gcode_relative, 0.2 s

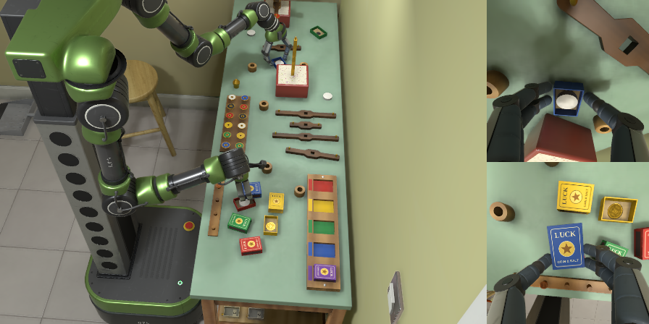R 408 -75 837, 17 3 -99, 17 -98 0, 43, tips 0 -31 145, 12 30 146, -12 30 146. L 491 634 782, 11 -21 -97, 88 47 0, 47, tips 0 32 145, 12 -32 147, -12 -32 147. Base. Camera 481 -1127 2259, -5 63 -77, 100 7 0

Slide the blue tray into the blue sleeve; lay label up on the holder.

T1 G91 G1 X0.0 Y0.0 Z0.0 A0.0 B0.0 C0.0 S28.1
T2 G91 G1 X0.0 Y0.0 Z0.0 A0.0 B0.0 C0.0 S37.9
T2 M100 (thumb) 0.0 -2.4 0.0
T2 M100 (index) 0.0 3.3 0.1
T2 M100 (middle) 0.0 3.3 0.0
